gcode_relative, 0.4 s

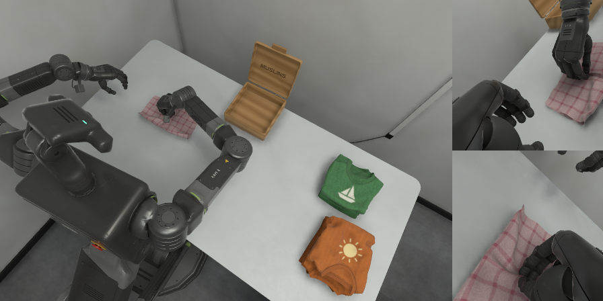R 484 108 15, 0 1 -100, 6 100 1, 0, tips 15 43 122, 20 57 125, 4 54 124, -13 52 122, -27 54 109. L 453 303 131, 7 -14 -99, -82 55 -14, 35, tips 15 -22 124, 21 -72 126, 4 -72 126, -13 -73 122, -27 -74 110. Base. Camera 26 -410 1072, 36 19 -91, 44 -90 -1

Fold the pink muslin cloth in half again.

T1 G91 G1 X-0.2 Y-1.9 Z11.8 A-0.9 B0.0 C-0.5 S0.0
T1 M100 (index) -0.1 -1.0 0.1
T1 M100 (middle) -0.3 -0.9 -0.5
T1 M100 (ring) 0.0 -1.1 0.0
T1 M100 (little) 0.0 -0.9 0.0
T2 G91 G1 X0.3 Y0.2 Z-0.3 A0.0 B0.0 C0.0 S34.8
